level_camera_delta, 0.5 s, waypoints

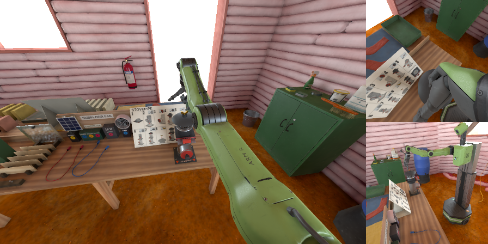R -27 325 632, -62 79 2, 74 57 37, 38, tips 15 -13 123, 20 42 63, 5 40 64, -12 103 121. Base. Head -18 36. Camera 732, 0 59 81, 100 0 0

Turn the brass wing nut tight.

R508502486487525503499t500500500i500500500m500500500r500500500 B500500500
